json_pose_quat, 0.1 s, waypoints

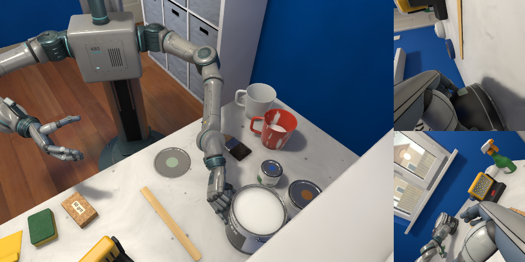R 585 -70 235, -4 100 0, 97 4 -25, 93, tips 15 -10 122, 21 103 119, 5 105 123, -13 105 120, -28 102 98. L 814 355 62, 64 59 -49, -68 73 0, 47, tips 18 -1 122, 15 -93 121, 6 -34 80, -8 -30 72, -17 -31 63. Camera 1125 161 815, -64 15 -75, 20 98 2
{"right": {"position": [0.585, -0.070, 0.235], "rotation": [0.568, -0.551, -0.441, -0.423], "gripper": 0.093, "thumb": [0.015, -0.010, 0.122], "index": [0.021, 0.103, 0.119], "middle": [0.005, 0.105, 0.123], "ring": [-0.013, 0.105, 0.120], "little": [-0.028, 0.102, 0.098]}, "left": {"position": [0.814, 0.355, 0.062], "rotation": [0.470, -0.317, 0.803, 0.184], "gripper": 0.047, "thumb": [0.018, -0.001, 0.122], "index": [0.015, -0.093, 0.121], "middle": [0.006, -0.034, 0.080], "ring": [-0.008, -0.030, 0.072], "little": [-0.017, -0.031, 0.063]}}

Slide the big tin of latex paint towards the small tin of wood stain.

{"right": {"position": [0.585, -0.069, 0.235], "rotation": [0.565, -0.552, -0.446, -0.422], "thumb": [0.015, -0.009, 0.122], "middle": [0.004, 0.105, 0.124], "ring": [-0.013, 0.105, 0.119]}, "left": {"position": [0.816, 0.360, 0.061], "rotation": [0.470, -0.319, 0.802, 0.186], "gripper": 0.032, "thumb": [0.015, -0.010, 0.122], "index": [0.015, -0.084, 0.123], "middle": [0.006, -0.034, 0.079], "ring": [-0.008, -0.030, 0.070], "little": [-0.016, -0.031, 0.064]}}
